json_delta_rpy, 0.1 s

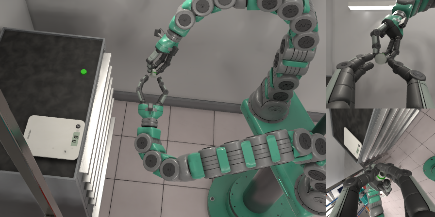R 568 -349 199, 53 19 -83, -81 -19 -56, 2, tips 0 -10 144, 12 0 144, -12 17 147. L 579 -313 180, -35 -87 35, -93 36 -3, 31, tips 0 25 145, 12 -23 146, -12 -23 147. Camera 913 500 1419, -23 -47 -85, -94 33 7

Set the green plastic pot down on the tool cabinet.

{"right": {"grip": 0.00}, "left": {"grip": 0.26}}
